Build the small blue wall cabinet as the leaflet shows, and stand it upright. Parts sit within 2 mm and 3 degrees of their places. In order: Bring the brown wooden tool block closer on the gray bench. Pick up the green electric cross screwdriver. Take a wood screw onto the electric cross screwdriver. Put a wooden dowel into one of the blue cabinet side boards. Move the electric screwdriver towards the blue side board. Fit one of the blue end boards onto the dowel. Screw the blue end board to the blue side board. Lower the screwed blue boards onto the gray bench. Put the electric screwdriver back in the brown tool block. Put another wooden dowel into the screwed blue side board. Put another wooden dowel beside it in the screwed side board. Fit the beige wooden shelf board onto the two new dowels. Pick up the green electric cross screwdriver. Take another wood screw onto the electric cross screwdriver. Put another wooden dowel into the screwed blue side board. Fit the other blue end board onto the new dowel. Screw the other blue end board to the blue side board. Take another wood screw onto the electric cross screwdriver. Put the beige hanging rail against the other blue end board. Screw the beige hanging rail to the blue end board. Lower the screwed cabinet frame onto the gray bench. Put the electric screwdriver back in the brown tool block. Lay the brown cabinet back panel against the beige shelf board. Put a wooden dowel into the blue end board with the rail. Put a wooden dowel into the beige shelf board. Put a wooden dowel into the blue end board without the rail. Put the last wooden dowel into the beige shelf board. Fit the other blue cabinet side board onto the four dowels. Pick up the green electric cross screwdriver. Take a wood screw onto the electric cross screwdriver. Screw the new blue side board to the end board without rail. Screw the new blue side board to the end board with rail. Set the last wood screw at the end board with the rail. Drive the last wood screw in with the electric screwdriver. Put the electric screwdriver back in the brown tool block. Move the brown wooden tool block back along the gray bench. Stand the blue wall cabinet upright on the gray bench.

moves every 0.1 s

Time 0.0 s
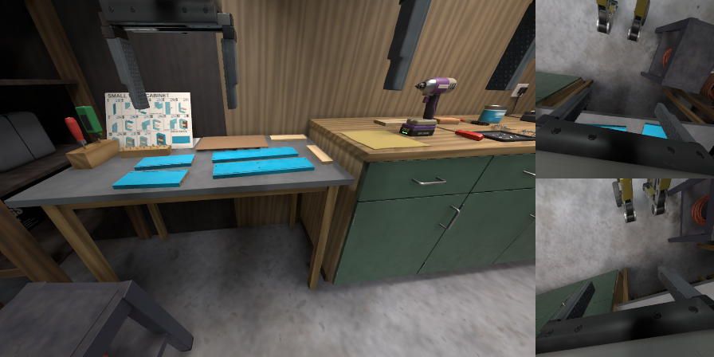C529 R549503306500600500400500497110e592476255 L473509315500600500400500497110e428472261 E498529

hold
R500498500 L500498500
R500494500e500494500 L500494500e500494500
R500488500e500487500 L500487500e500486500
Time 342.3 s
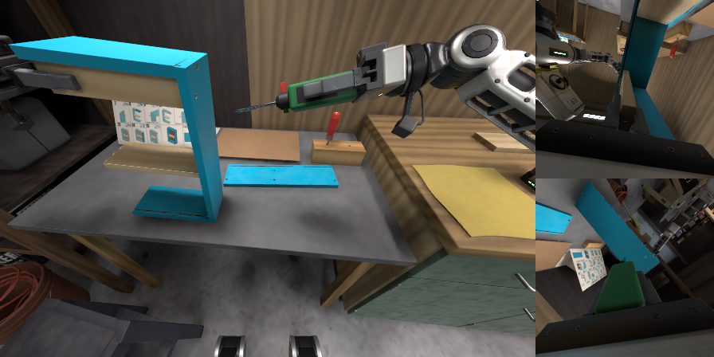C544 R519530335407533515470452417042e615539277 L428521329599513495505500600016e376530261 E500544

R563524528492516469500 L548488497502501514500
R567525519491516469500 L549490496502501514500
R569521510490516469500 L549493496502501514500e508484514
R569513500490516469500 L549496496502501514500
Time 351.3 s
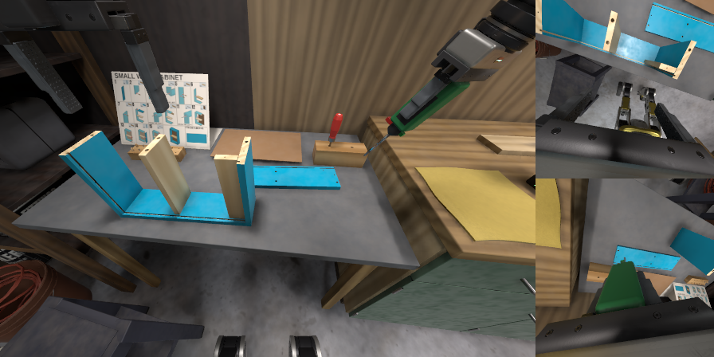C544 R572540338475594525412489454042e619522274 L449526310500600501600500500110e393490268 E500544

R498501503 B543502553
L498502502 B548503561
R498499501 B547503560
B541502551
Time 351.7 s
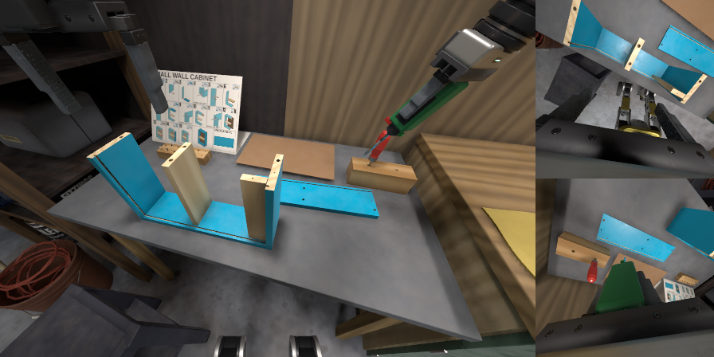C544 R572540338475594524412489454042e619522270 L449526309500600501600500500110e393490267 E500544

B529501537
R502498498 B514500518
R502497496 L501498497
hold
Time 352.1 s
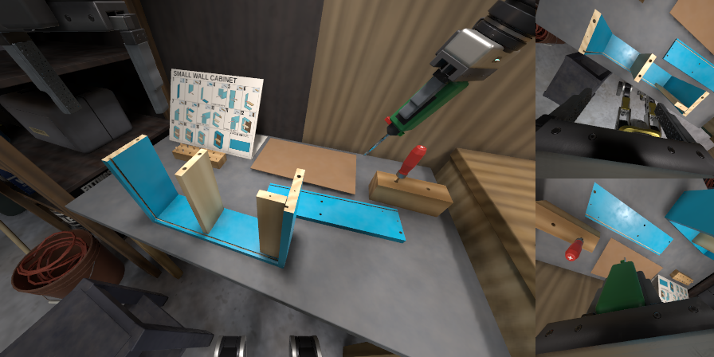C544 R572540338476594524412489454042e619522270 L449526309500600501600500500110e393490267 E500544

L501499500
hold
hold
L500500499
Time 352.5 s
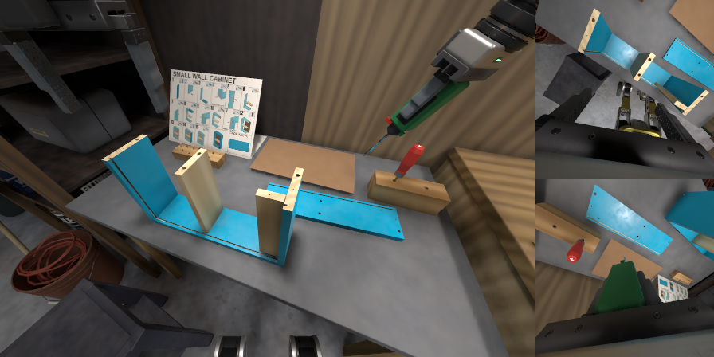C544 R572540338475594525412489454042e619522270 L449526310500600501600500500110e393490267 E500544

hold
hold
R501487504501502500500
R505474508503505501500
R518462513507514499500
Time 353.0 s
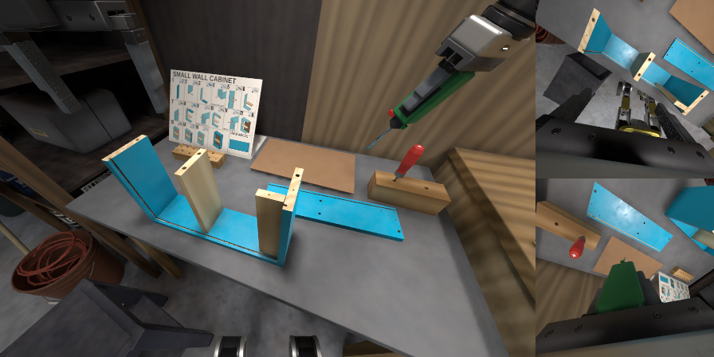C544 R573535340476593527410489457042e618520272 L449526310500600501600500500110e393490267 E500544

R533458516509523497500
R548465515507529497500
R556481512503531497500
R558505508496530498500
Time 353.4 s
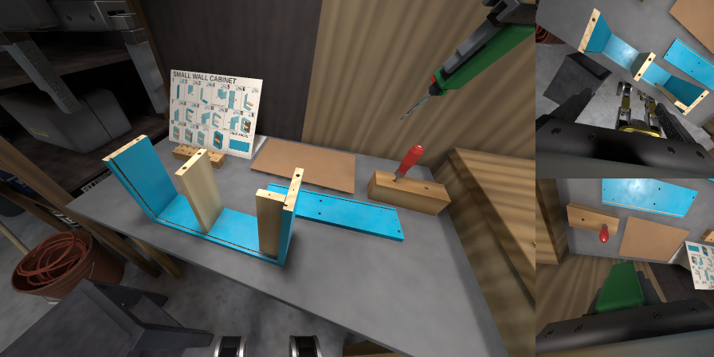C544 R591522346494591541400496494042e618516271 L449526310500600501600500500110e393490267 E500544

R554526504490526500500e502502498
R545544500486521501500e502507500
R536553496483516502500e501511502
R527558492481511503500e500514504
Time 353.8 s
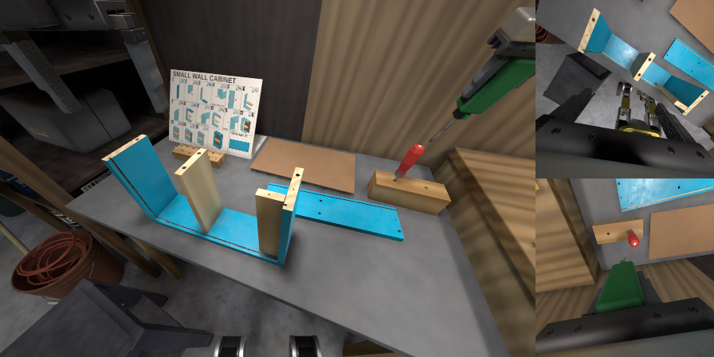C544 R611538347503597523404497527042e618518271 L449526310500600501600500500110e393490267 E500544

R520558490481508504500e498514507
R514548489485506503500
R508533491489504502500
R504516494
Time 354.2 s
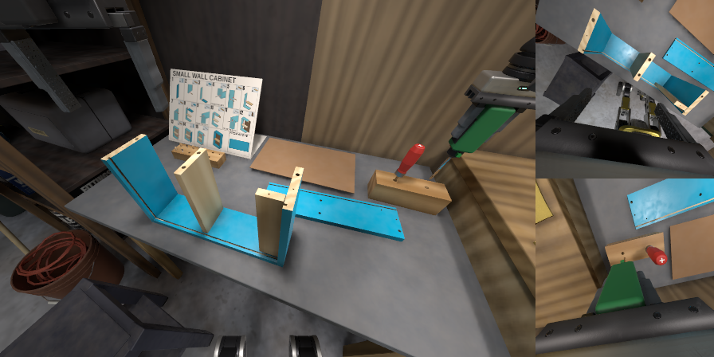C544 R617557343500600502407499536042e618524273 L449526310500600501600500500110e393490267 E500544

hold
R500499500500500500500
hold
hold
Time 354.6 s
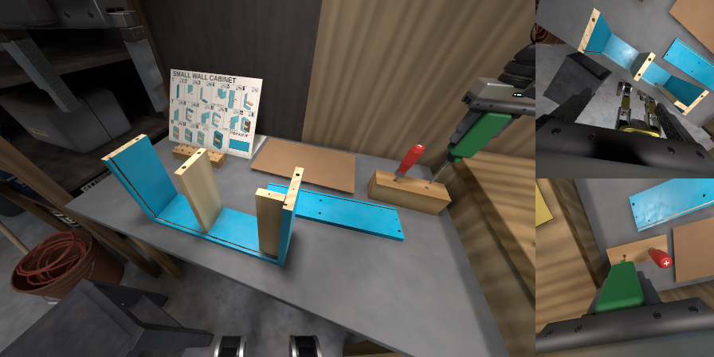C544 R618560342500600499407500537042e618524273 L449525310500600501600500500110e393490267 E500544

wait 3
R500500499
R500502499
R500504499
R500505499
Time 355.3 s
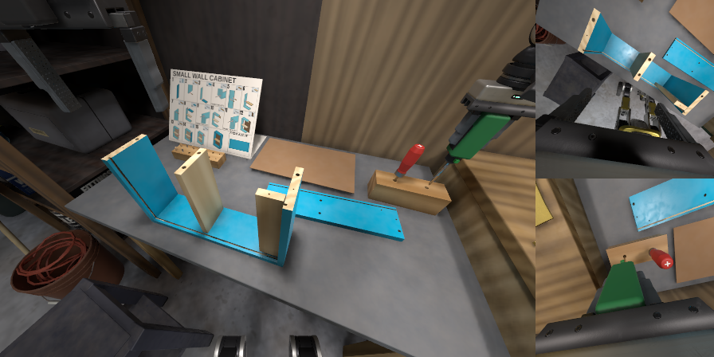C544 R618561342500600499407500537042e618525273 L449525310500600501600500500110e393490267 E500544

R500505500500500501500
R500504500
R499504500
R499504500
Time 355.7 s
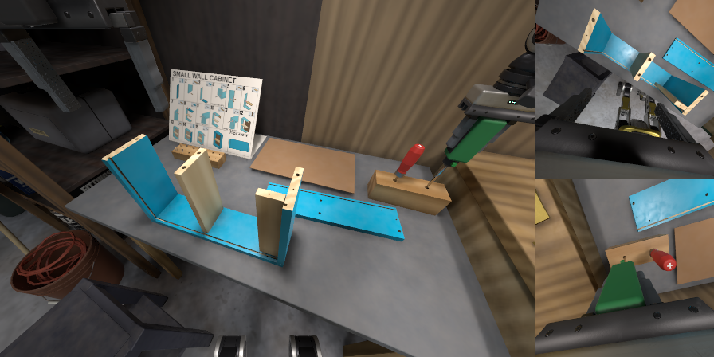C544 R618563342499600499407499537042e618526272 L449525310500600501600500500110e393490267 E500544

R500504500
R500504499
R500505499
R500504500
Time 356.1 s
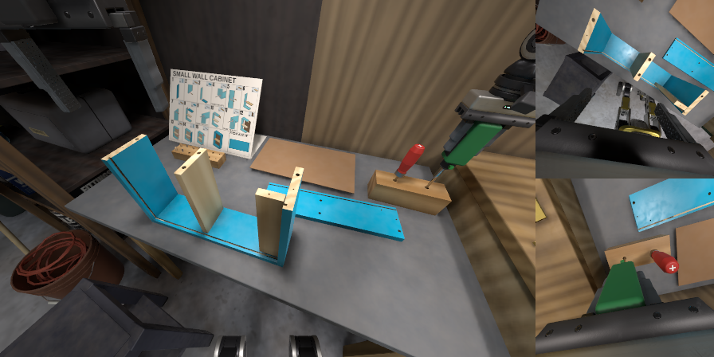C544 R618566342499600499407499537042e619527272 L449525310500600501600500500110e393490267 E500544

R500504500
R500504500
R500505500
R500504500
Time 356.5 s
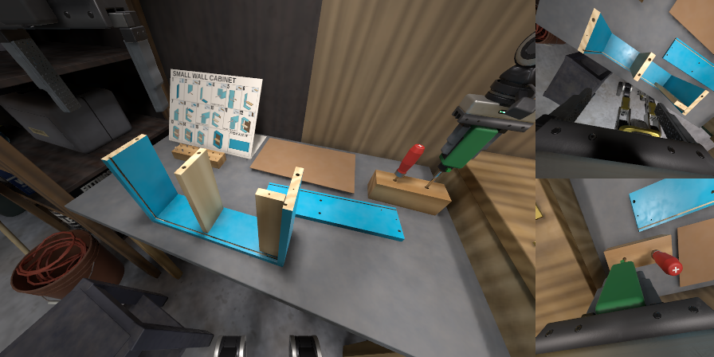C544 R618568342499600499407499537042e619528272 L449525310500600501600500500110e393490267 E500544

R500504499
R500504499
R500503500
R499501500
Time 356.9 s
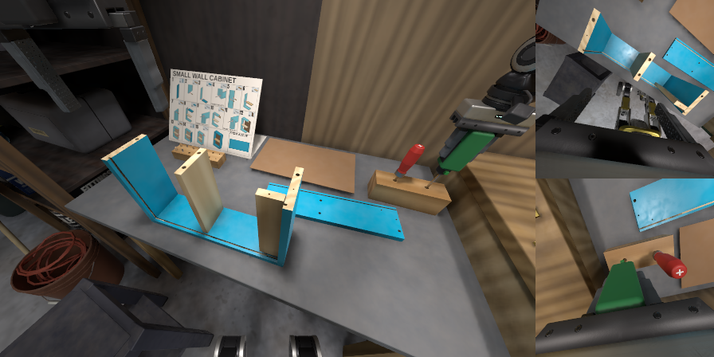C544 R618570342499600499407499537042e619528271 L449525310500600501600500500110e393490267 E500544

R499500500
hold
hold
R500501500
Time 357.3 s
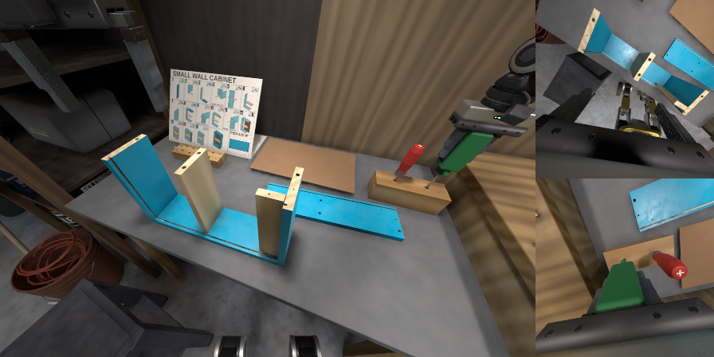C544 R618571342499600499407499537042e619528271 L449525310500600501600500500110e393490267 E500544

R500505500
R500510500
R500513500
R500513500
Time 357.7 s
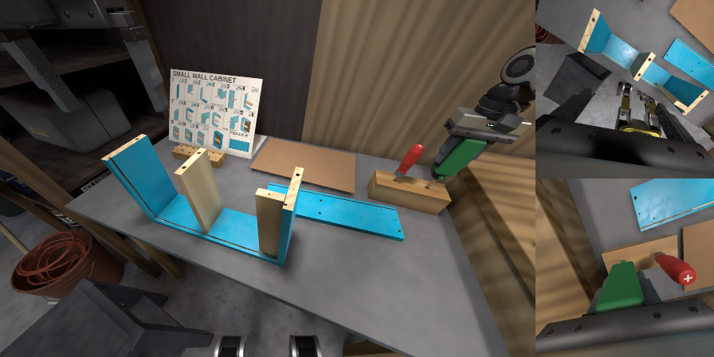C544 R618576342499600499407499537042e619530271 L449525310500600501600500500110e393490267 E500544

R500511499
R500508499
R500504500
R500501500
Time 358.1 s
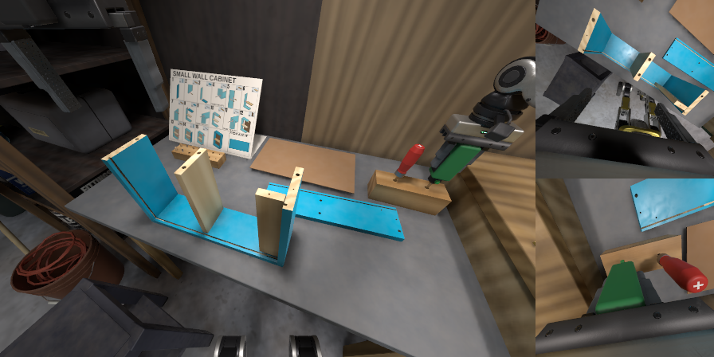C544 R618579342499600499407499537042e620531271 L449525310500600501600500500110e393490267 E500544

R499500500500500500526
hold
hold
hold
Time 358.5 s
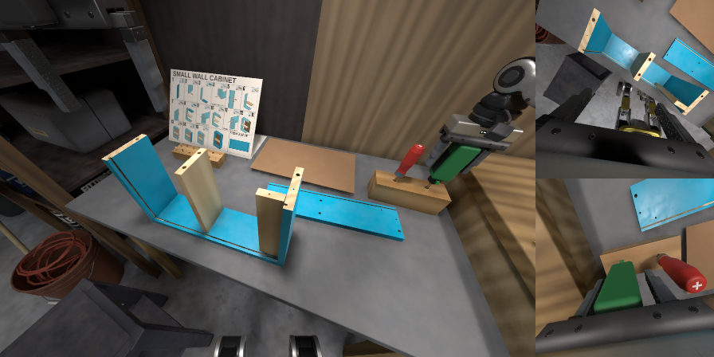C544 R618579342499600499407499537068e620531271 L449526310500600501600500500110e393490267 E500544

R500499500
R500488500
R501475500e499490500
R501459500e497483504
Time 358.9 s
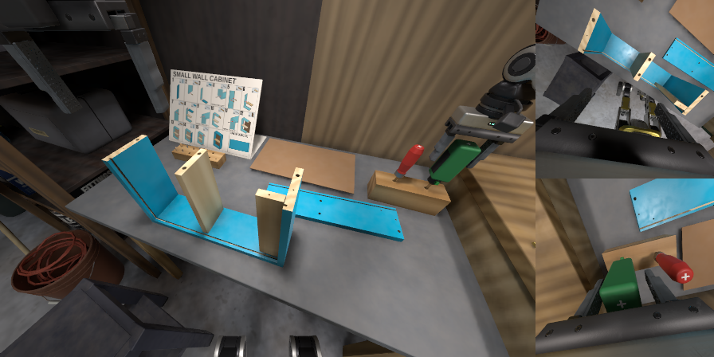C544 R618572342499600499407499537068e620530271 L449526310500600501600500500110e393491267 E500544

R500450500
R500455500
R500467500
R500483500
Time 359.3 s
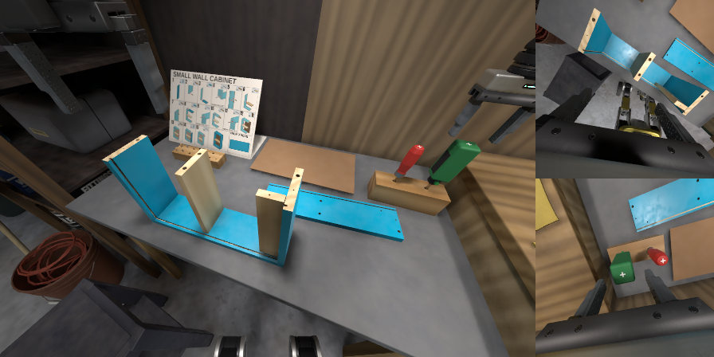C544 R618555342499600499407499537068e617523274 L449526310500600501600500500110e393490268 E500544

hold
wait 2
R500500500
hold
R500495500e500494499 L500495500e500496500
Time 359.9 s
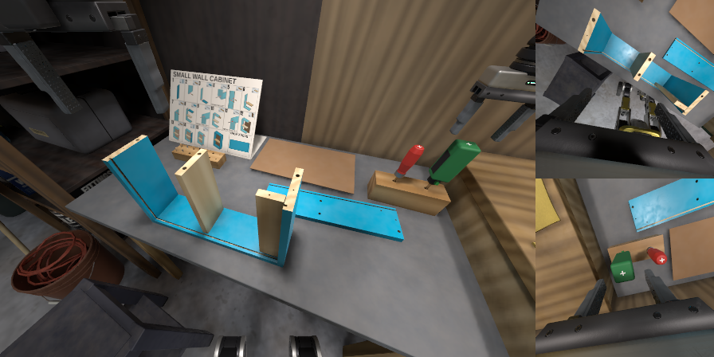C544 R618555342499600499407499537068e617523274 L449526310500600501600500500110e393490267 E500544

R500488500e500487499 L500488500e500488500
R500480500e500480500 L500480500e500480500
R500475500e499477501 L500475500e501477500
R500474500e499477501 L500474500e501477500
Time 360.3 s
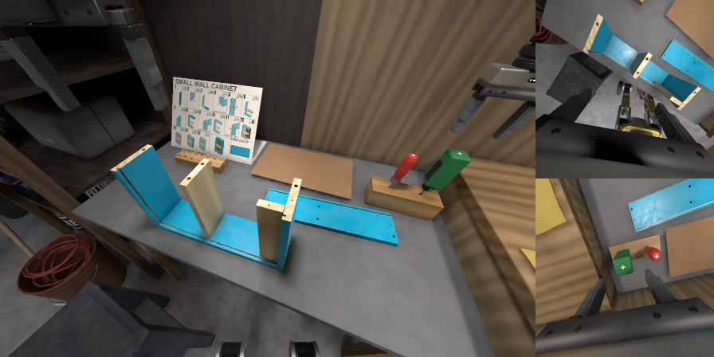C544 R618553342499600499407499537068e617523274 L449525310500600501600500500110e394491267 E500544

R500476500e500478500 L500476500e501478500
R500478501e500479500 L500478500e500479500
R500480501e500479500 L500480500e500479500
R500484500e501481498 L500484500e499480500
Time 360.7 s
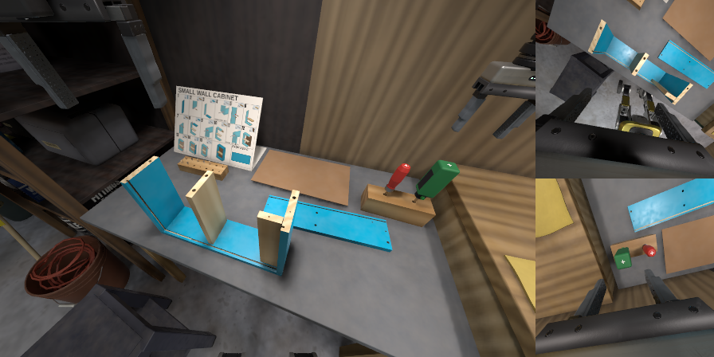C544 R618553342499600499407499537068e617523274 L449525310500600501600500500110e394491267 E500544

R500491500e502487498 L500491500e498487500
L500498500
hold
hold
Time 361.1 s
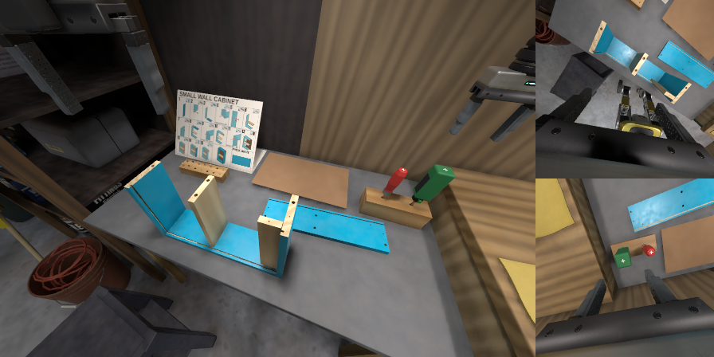C544 R618555342499600499407499537068e617522274 L449526310500600501600500500110e393490268 E500544

hold
hold
B500500504
B500500513
B500500526
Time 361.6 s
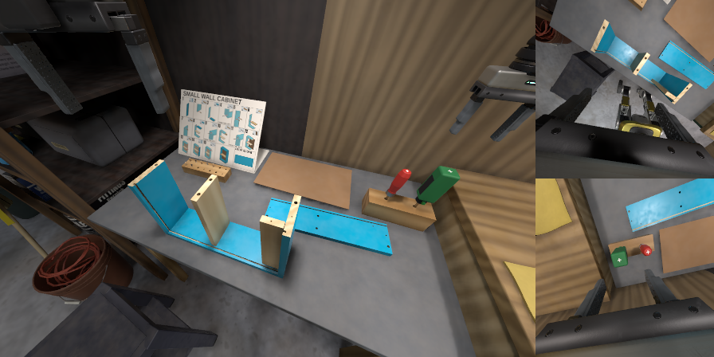C544 R618555342499600499407499537068e617522273 L449526310500600501600500500110e394490269 E500544

L499500500 B500500538
R499500501 B500500549
R499500501 L499500499 B500500559
B500500567
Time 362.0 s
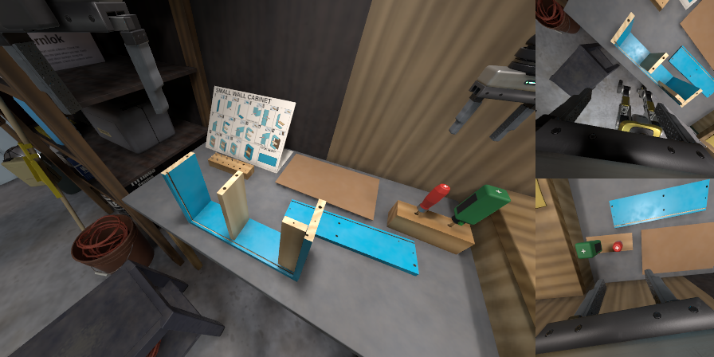C544 R618555342499600499407499537068e618522271 L449526309500600501600500500110e394490270 E500544

R499499500 B500500572
L499500500 B500500576
B500500578
R500500500 B500500577
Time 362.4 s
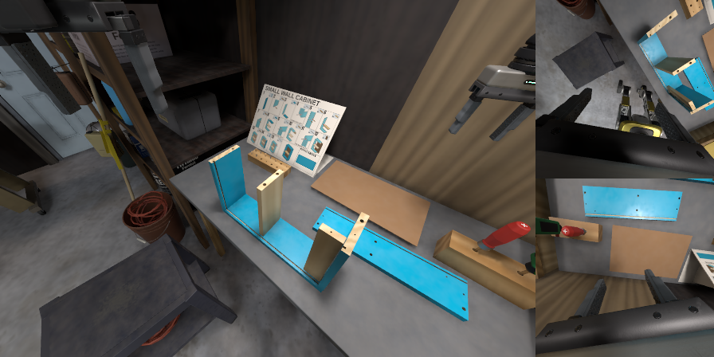C544 R618554342499600499407499537068e618522271 L449526309500600501600500500110e394490270 E500544

B500500575
R500500500 B500500571
B500500564
B500500556
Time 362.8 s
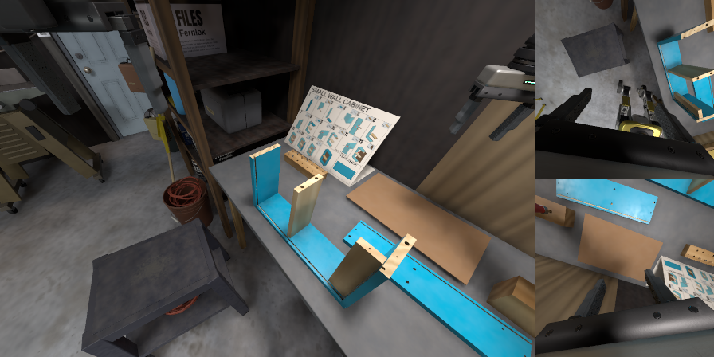C544 R618554343499600499407499537068e618522272 L449526309500600501600500500110e394490269 E500544

R501500499 B500500546
L501500500 B500500535
B500500523
R501500499 B500500511
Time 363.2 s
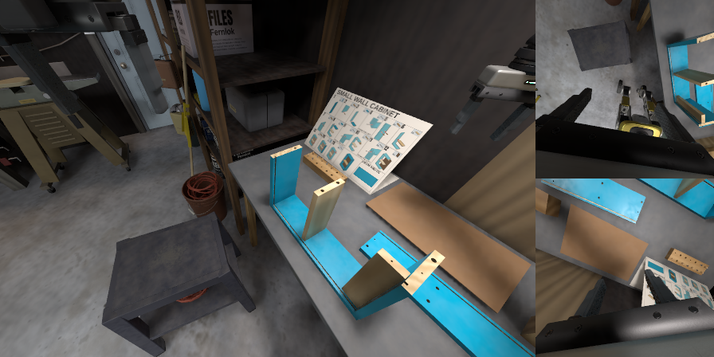C544 R618554342499600499407499537068e617522274 L449526309500600501600500500110e393490268 E500544

R502500499 L501499501
hold
L501500500
hold
hold
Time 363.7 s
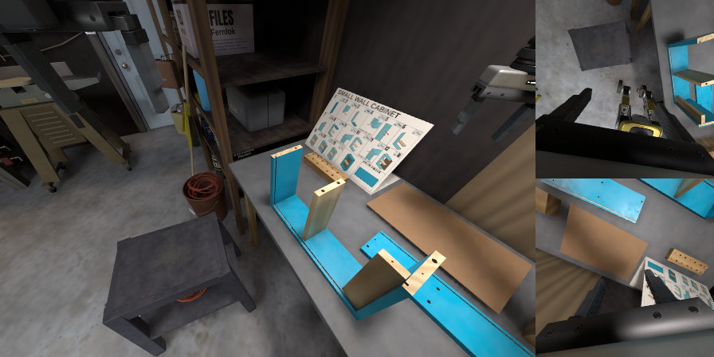C544 R618554342499600499407499537068e617522274 L449526310500600501600500500110e393490268 E500544

hold
R500512502498499495500
R500526503496498489500
R500542503494496481500
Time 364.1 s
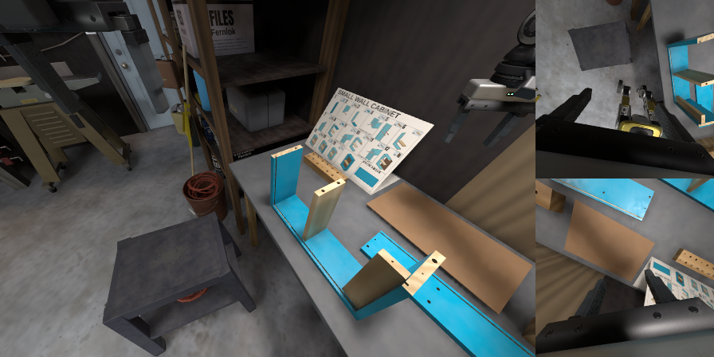C544 R618562343510599495407511535068e616524275 L449526310500600501600500500110e393490268 E500544

R500552502494494476496
R499557500496491473500
R497558498497488473491e497517505
R493556495498485474500e497517503
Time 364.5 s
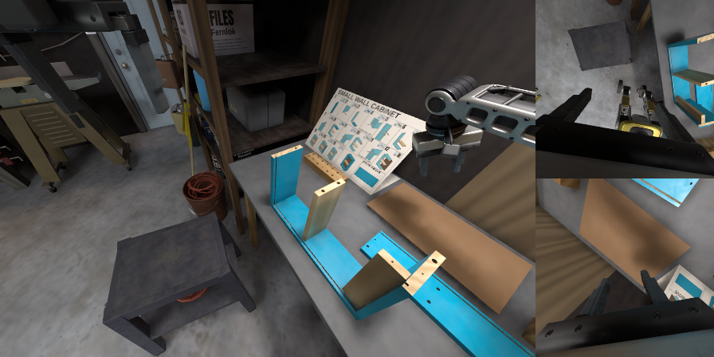C544 R618583343544589493413545522055e615531278 L449526310500600501600500500110e393490268 E500544

R489554493499481476490e496519504
R486553490500478479500e497520502
R483551487500475482490e497521501
R480547485500474485500e498519499
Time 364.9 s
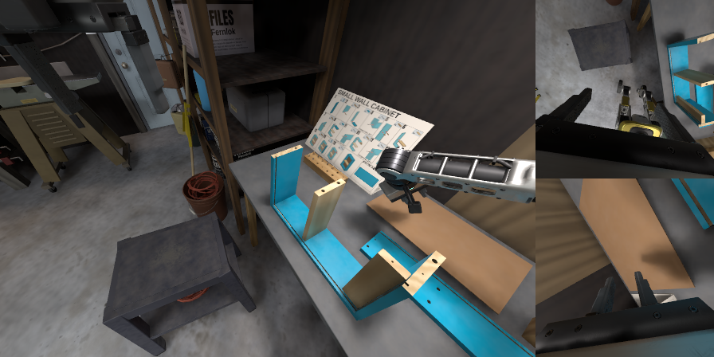C544 R611609338571568515432573493035e613540279 L449526310500600501600500500110e393490268 E500544

R479542484500475489495e498516499
R481534484499478493500
R483527486498482495500
R488519490499487497500
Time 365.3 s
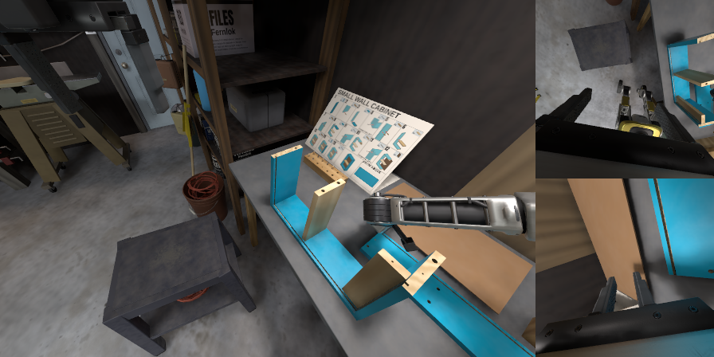C544 R603623331571561536445579473030e613546278 L449526310500600501600500500110e393490268 E500544

R492513493499492499500
R496506496499496499500
hold
R500500500500500500500
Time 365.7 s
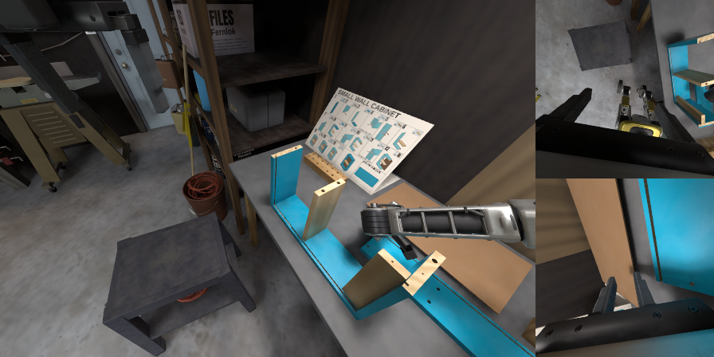C544 R602625330569561539448580470030e612548278 L449526310500600501600500500110e393490268 E500544

hold
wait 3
R502503501
R503507503
R504511504500501500500
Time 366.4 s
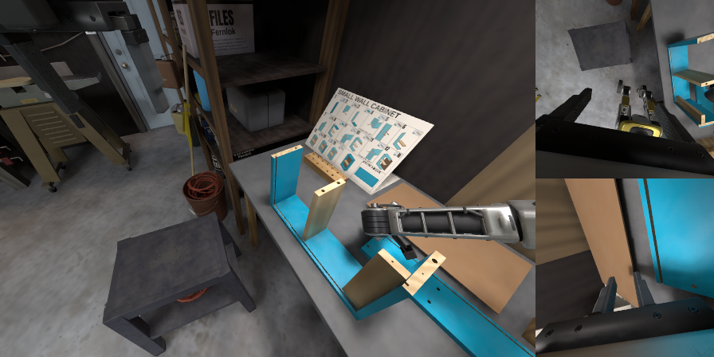C544 R602626331569561539447579470030e612548278 L449526310500600501600500500110e393490268 E500544

R505513505
R504512505
R502509504501500500500
R501505502
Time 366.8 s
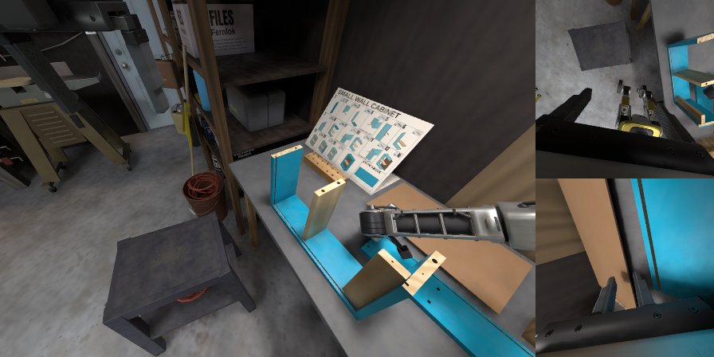C544 R604631332570560539447580471029e610551280 L449526310500600501600500500110e393490268 E500544

R501503501500500500500
R503503502
R505503503
R508503505
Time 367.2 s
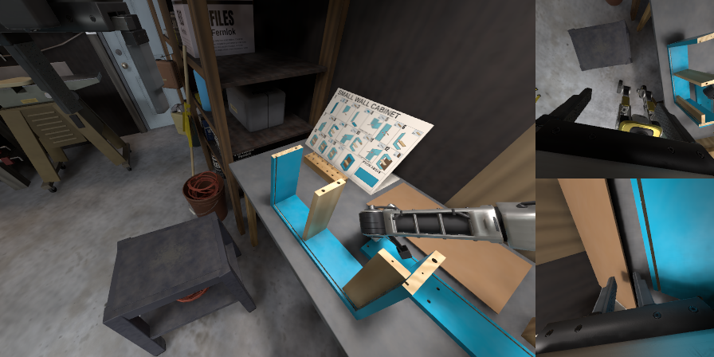C544 R604631333570560539447580470029e611551280 L449526310500600501600500500110e394490268 E500544

R511503506
R512503506
R511503505
hold
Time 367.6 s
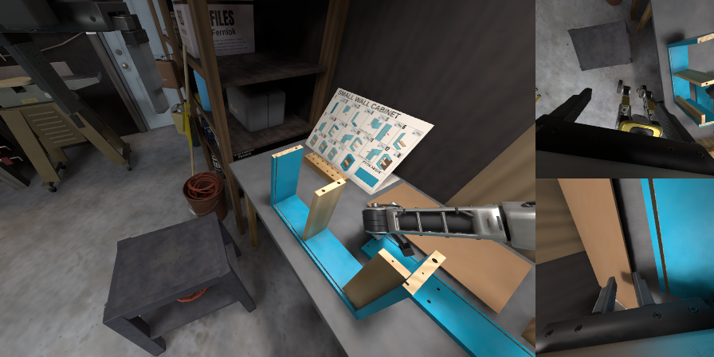C544 R607631334569561539447579470030e611550279 L449526310500600501600500500110e394490268 E500544

hold
R506498502
R507491502
R506481503e506487497
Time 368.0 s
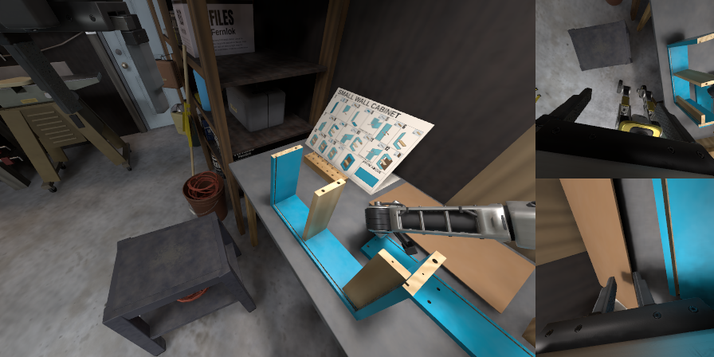C544 R608629335570561538447579470030e612549278 L449526310500600501600500500110e393490267 E500544

R504473503
R505471503
R507472504
R508473505
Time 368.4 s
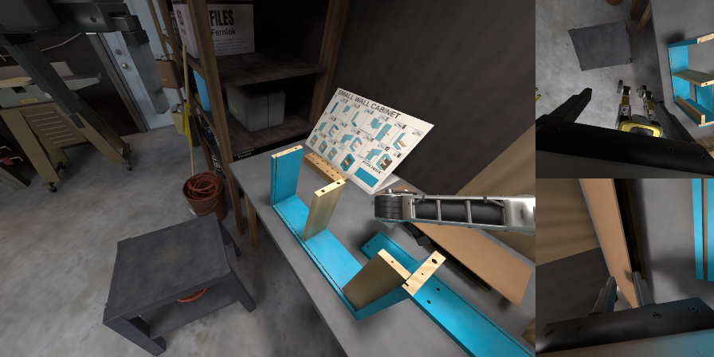C544 R610618336570560539447580471030e616543275 L449526310500600501600500500110e393490268 E500544

R509473505
R510473506500500500500
R512474507500500501500
R513476507499500503500
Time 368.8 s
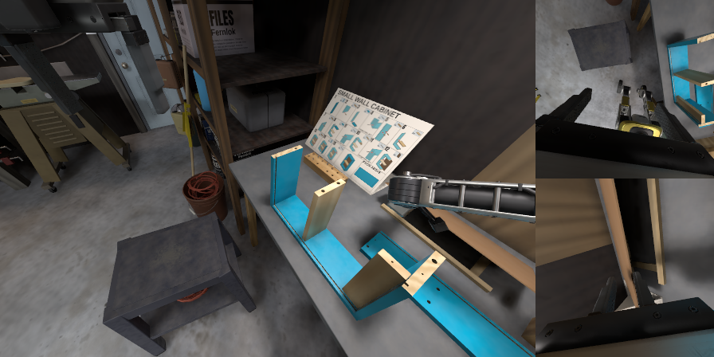C544 R614608338569561539447579471030e619538271 L449526310500600501600500500110e393490268 E500544

R514478507497500504500
R515479509496500506500
R516481509495500508500
R517482509494500510500
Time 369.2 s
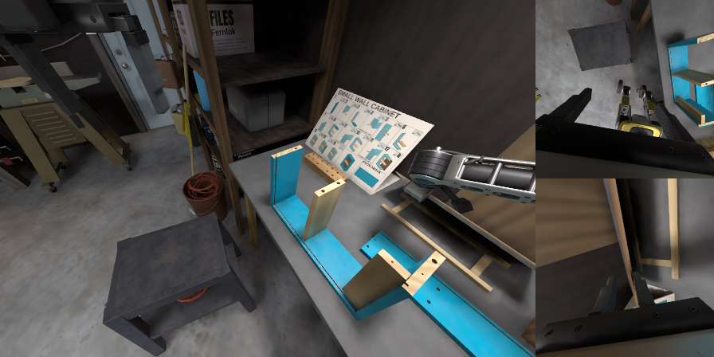C544 R621598342563569535440572466030e622534266 L449526310500600501600500500110e393490268 E500544

R517483509494500511500
R517485510494501512500
R517486510494500512500e499490501 Le500500499
R518487511494500512500
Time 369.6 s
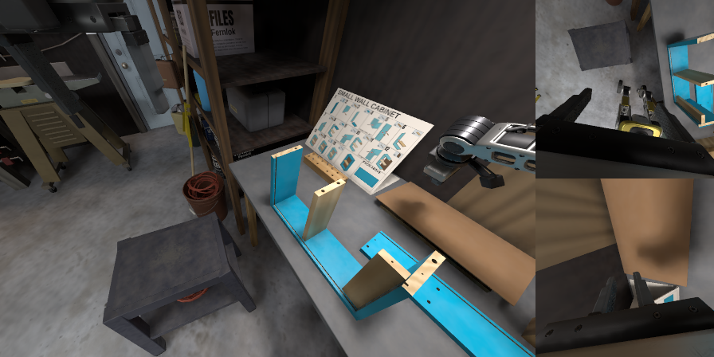C544 R629591346550582527428557460030e623530264 L449526310500600501600500500110e393490267 E500544

R520487511493500511500
R520489511493500512500
R520490511493500512500
R520492512494500511500
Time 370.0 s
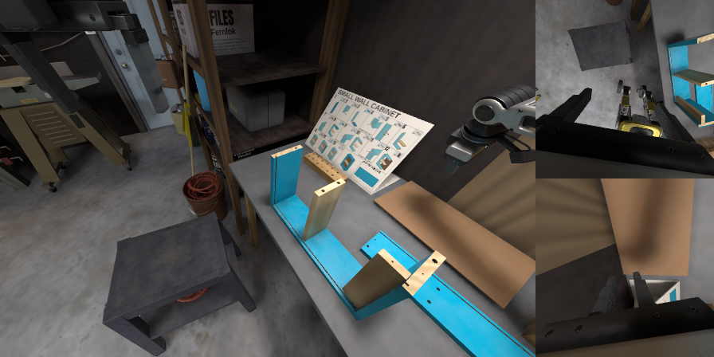C544 R636586351537591520420541456030e620528269 L449526310500600501600500500110e393490267 E500544

R520494511494500510500
R516499509495500508500
R511504506498500505500
R507507503499500502500
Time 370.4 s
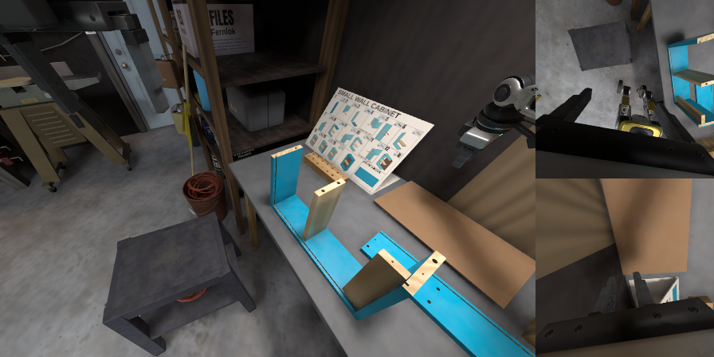C544 R644585355523597512415526453030e614529278 L449526310500600501600500500110e393490267 E500544

R504506501
R501504501
R501502500
hold
